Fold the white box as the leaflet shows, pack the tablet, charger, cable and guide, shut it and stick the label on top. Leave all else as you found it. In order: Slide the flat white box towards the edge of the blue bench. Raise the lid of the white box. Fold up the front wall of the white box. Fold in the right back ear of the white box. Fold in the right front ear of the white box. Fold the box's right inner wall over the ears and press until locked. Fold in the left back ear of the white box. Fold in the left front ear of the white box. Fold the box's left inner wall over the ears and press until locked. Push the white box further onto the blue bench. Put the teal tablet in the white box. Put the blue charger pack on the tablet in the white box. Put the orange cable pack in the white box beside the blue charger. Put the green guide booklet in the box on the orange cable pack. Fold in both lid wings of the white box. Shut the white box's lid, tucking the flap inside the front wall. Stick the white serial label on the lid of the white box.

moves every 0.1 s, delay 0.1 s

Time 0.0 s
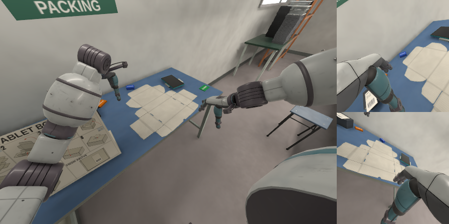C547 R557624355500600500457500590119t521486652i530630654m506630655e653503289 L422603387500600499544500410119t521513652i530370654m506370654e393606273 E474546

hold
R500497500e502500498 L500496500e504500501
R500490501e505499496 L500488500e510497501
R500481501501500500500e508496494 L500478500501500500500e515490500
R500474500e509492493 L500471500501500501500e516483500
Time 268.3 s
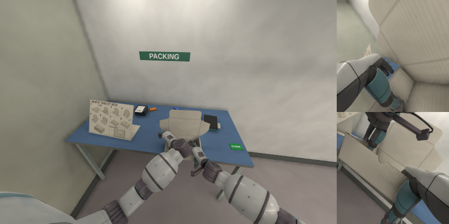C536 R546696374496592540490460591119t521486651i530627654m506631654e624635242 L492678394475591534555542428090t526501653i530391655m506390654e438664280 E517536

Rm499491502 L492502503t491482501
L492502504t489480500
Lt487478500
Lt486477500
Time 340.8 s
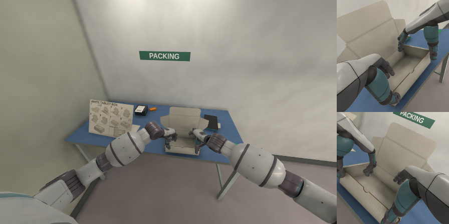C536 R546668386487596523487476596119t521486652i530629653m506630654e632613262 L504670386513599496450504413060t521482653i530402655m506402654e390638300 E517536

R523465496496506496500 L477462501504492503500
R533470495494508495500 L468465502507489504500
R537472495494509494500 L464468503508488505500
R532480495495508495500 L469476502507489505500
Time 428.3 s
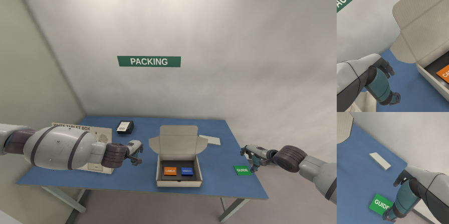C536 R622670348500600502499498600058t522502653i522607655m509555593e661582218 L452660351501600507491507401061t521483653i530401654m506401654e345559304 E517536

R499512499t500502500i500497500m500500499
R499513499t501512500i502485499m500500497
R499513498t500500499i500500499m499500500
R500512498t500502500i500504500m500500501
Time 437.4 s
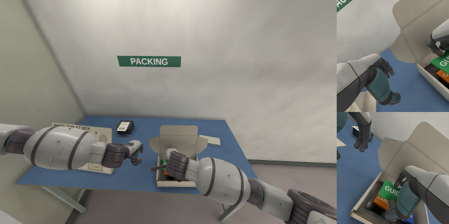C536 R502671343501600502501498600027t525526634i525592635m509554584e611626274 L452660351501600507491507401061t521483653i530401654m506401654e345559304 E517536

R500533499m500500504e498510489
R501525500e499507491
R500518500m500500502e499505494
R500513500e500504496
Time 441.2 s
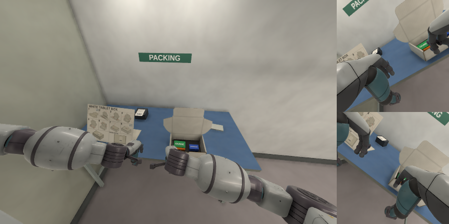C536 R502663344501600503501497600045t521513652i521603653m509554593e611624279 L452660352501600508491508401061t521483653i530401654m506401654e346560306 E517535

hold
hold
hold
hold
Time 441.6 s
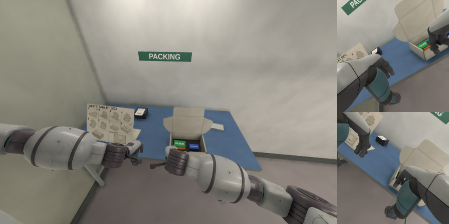C536 R502664342500600502501498600045t521513652i521603653m509554593e610624275 L451661351500600507491507401061t521483653i530401654m506401654e345559303 E517536

hold
hold
hold
hold
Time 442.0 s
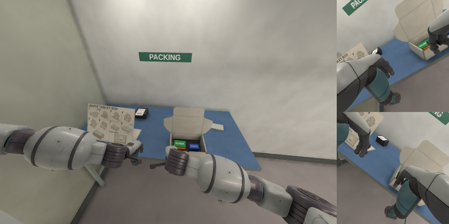C536 R502664343500600502501498600045t521513652i521603653m509554593e610624277 L452660351501600507491507401061t521483653i530401654m506401654e345559304 E517536

hold
Le499503498
Le498508495
Le497510493
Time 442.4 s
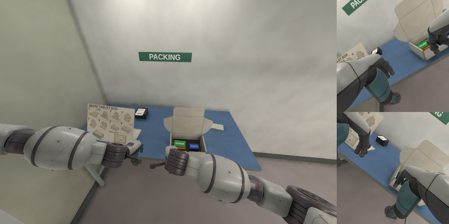C536 R502664343500600502501498600045t521513652i521603653m509554593e610624277 L452660351501600507491507401061t521483653i530401654m506401654e345560303 E517536

Le497509494
Le497508494
Le497509494
Le498508494
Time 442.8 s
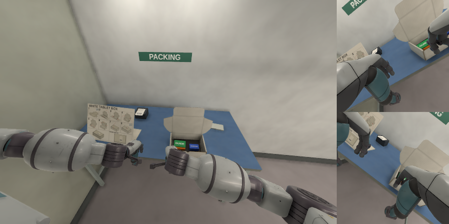C536 R502664342500600502501498600045t521513652i521603653m509554593e610624276 L451660351500600507491507401061t521483653i530401654m506401654e343564301 E517536

Le498508495
L500500500e498508494
Le498508494
hold
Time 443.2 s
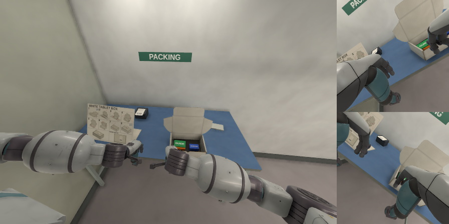C536 R502664343500600502501498600045t521513652i521603653m509554593e610624276 L451660351500600507491507401061t521483653i530401654m506401654e343567298 E517536

Le498508495
hold
Le498509494
hold
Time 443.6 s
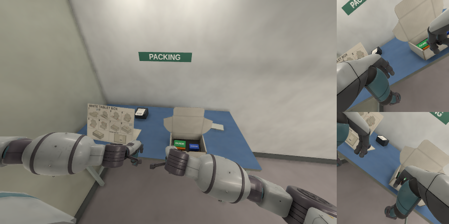C536 R502664342500600502501498600045t521513652i521603653m509554593e610624276 L451660351500600506491506401061t521483653i530401654m506401654e342570296 E517536

Le499509494
hold
Le498509493
hold
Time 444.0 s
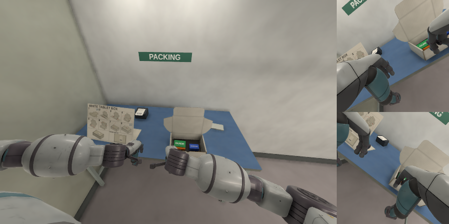C536 R502663343500600502501498600045t521513652i521603653m509554593e610624276 L451660351500600507491507401061t521483653i530401654m506401654e341573294 E517536

Le499509494
Le499510493
Le499511493
Le498509493
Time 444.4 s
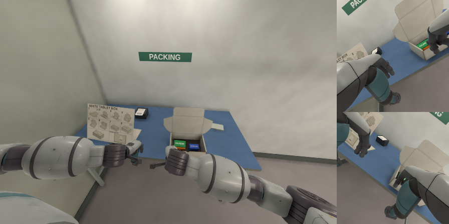C536 R502664343500600502501498600045t521513652i521603653m509554593e610624276 L451660351500600507491507401061t521483653i530401654m506401654e341577292 E517536

Le499510494
Le499510493
Le500511493
Le500511492
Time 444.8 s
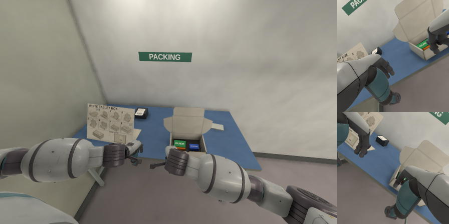C536 R502663342500600502501498600045t521513652i521603653m509554593e610624276 L451660351500600507491507401061t521483653i530401654m506401654e340581289 E517536

Le500512492
Le500513491
Le500513491
Le501514490
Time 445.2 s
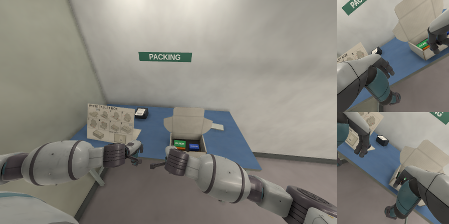C536 R502664343500600502501498600045t521513652i521603653m509554593e610624276 L452660351500600507491506401061t521483653i530401654m506401654e340586285 E517536

Le501516489
Le501517488
Le502519487
Le503521486
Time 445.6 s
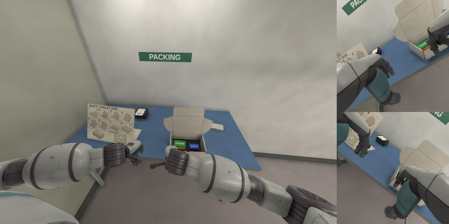C536 R502664343500600502501498600045t521513652i521603653m509554593e610624277 L452660351500600507491507401061t521483653i530401654m506401654e341593281 E517536

Le504523485
L500500500e505523485
Le506525483
Le508526482
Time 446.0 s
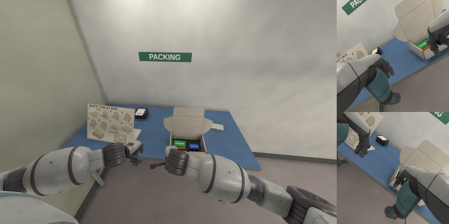C536 R502664343500600502501498600045t521513652i521603653m509554593e610624276 L452660351500600506491506401061t521483653i530401654m506401654e342602274 E517536

Le510528481
Le511530480
L500500500501499500500e513531479
L500500501e515531479
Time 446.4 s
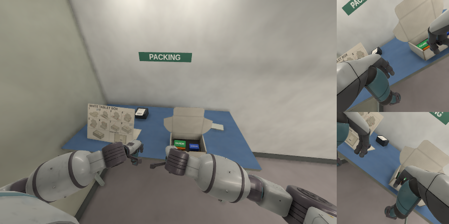C536 R502664343500600502501498600045t521513652i521603653m509554593e610624277 L452660351500600506490506401061t521483653i530401654m506401654e346614267 E517536

Le518531479
Le520532479
Le522532479
Le518525484
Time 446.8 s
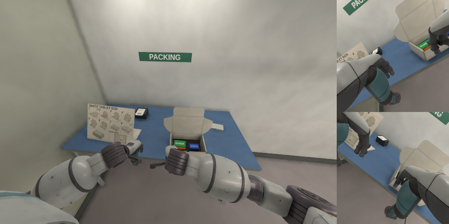C536 R502664343500600502501498600045t521513652i521603653m509554593e610624277 L452660351501600507491507401061t521483653i530401654m506401654e354627258 E517536

hold
hold
hold
Rt498500500
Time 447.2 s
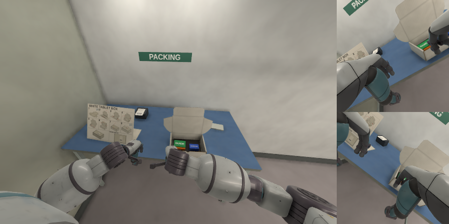C536 R502664343500600502501498600045t521513652i521603653m509554593e610624276 L452660351500600507491507401061t521483653i530401654m506401654e358633253 E517536

Rt500496500i501505501m499500506
Rt501488501i503510502m498507528
Rt501481501i506520501m497536553
Rt501480500i505517500m501564551
Rt500485498i502506500m503563531
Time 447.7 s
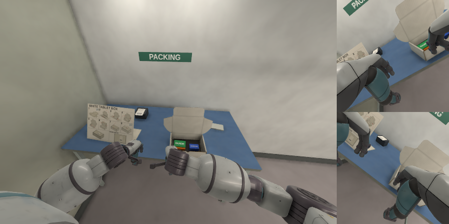C536 R502664343500600502501498600068t522501653i527619655m507560624e610624277 L452660351500600507491507401061t521483653i530401654m506401654e358633253 E517536

Ri502506499m498541507
Rt500497499m498519500
hold
hold
